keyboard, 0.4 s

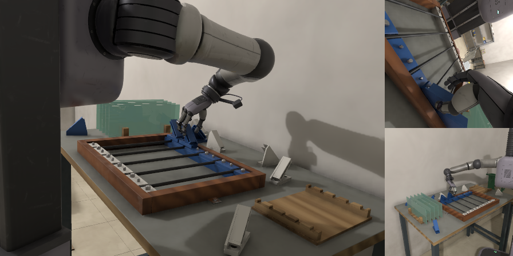R 10 232 1003, -16 96 23, -82 0 -58, 38, tips 12 14 104, 20 65 106, 5 65 105, -8 34 55. Base. Camera 1113, 2 22 98, 100 -7 0

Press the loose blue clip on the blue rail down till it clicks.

> d2 r2 s8 i5 j4
